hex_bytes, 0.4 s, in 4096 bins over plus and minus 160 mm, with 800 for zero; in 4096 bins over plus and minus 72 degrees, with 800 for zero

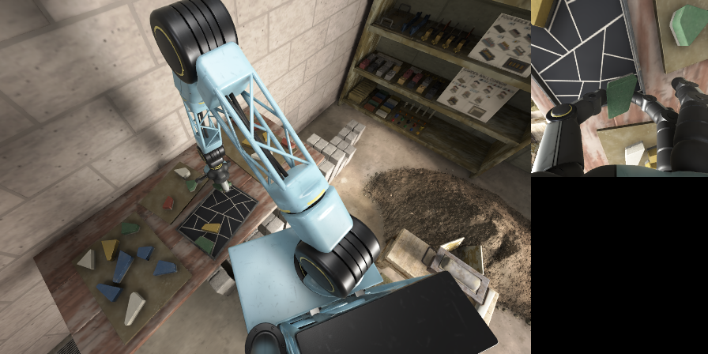R -213 927 525, -3 100 4, -58 -5 82, 35, tips 0 -31 176, 30 94 176, 0 27 178, -30 95 176. Base. Camera 1024, 0 85 52, 100 0 0

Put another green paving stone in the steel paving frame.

6D770A8927F67F48DCDE3800800800800800800800800800800800800800800800
